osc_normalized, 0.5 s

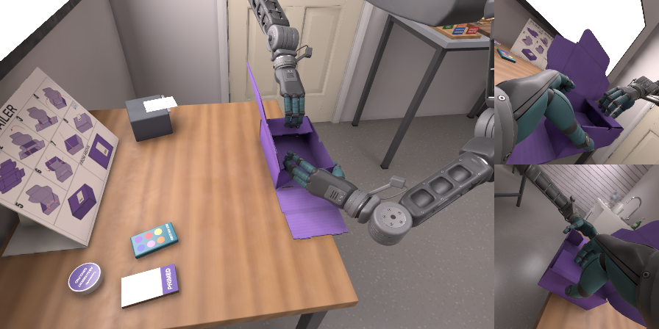R 374 79 807, 4 19 -98, 19 96 19, 52, tips 15 13 124, 21 81 125, 4 78 125, -12 81 121. L 401 247 799, -18 -96 -19, -93 23 -29, 96, tips 14 16 121, 21 -110 122, 6 -111 122, -6 -112 119. Base. Camera 742 674 1275, -26 -67 -69, -94 34 2

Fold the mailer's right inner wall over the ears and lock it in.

[0.005, 0.001, -0.104, -0.147, 0.023, 0.005, -0.11, 0.000, 0.000, 0.000, 0.008, -0.011, 0.001, 0.006, 0.008, 0.002, 0.000, 0.000, 0.000, 0.023, -0.017, -0.024, 0.000, 0.000, 0.000, -1.00, 0.005, 0.006, -0.003, 0.000, -0.006, 0.000, 0.000, 0.000, 0.000, 0.000, 0.000, 0.000, 0.000, 0.000, 0.000]
